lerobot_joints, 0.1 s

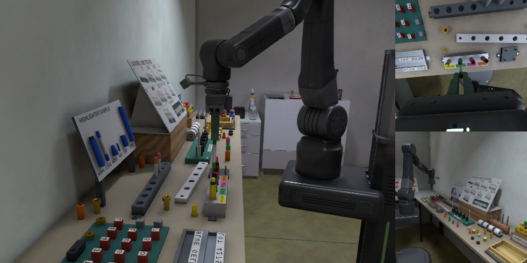R joints -55 18 99 -1 62 41, 336 276 212, 1 0 -100, 25 -97 0, 9. Torso joints 443. Base. Camera 54 1136 437, 35 -91 -23, -93 -36 0
{"j1.pos": -54.7, "j2.pos": 18.4, "j3.pos": 99.5, "j4.pos": -0.5, "j5.pos": 61.9, "j6.pos": 40.7, "grip.pos": 8, "t1.pos": 443.0, "forward.pos": 0.0, "left.pos": 0.0, "turn_left.pos": 0.0}

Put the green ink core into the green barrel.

{"j1.pos": -55.3, "j2.pos": 18.5, "j3.pos": 99.7, "j4.pos": -0.1, "j5.pos": 61.5, "j6.pos": 41.2, "grip.pos": 6, "t1.pos": 443.0, "forward.pos": -0.1, "left.pos": 0.2, "turn_left.pos": 0.0}
